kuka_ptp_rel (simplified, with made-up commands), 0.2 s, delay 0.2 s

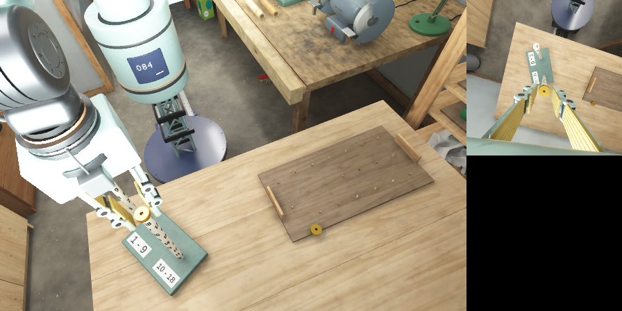R joints 7 38 101 0 40 164, 802 -92 321, 0 0 -100, -16 99 0, 39. Torso joints 240. Camera 1100 46 805, -57 12 -81, 36 93 -12

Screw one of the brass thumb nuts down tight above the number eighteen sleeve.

PTP_REL {A1 -0.01, A2 0.00, A3 0.00, A4 -0.03, A5 0.01, A6 -17.86}
GRIP(40.0)
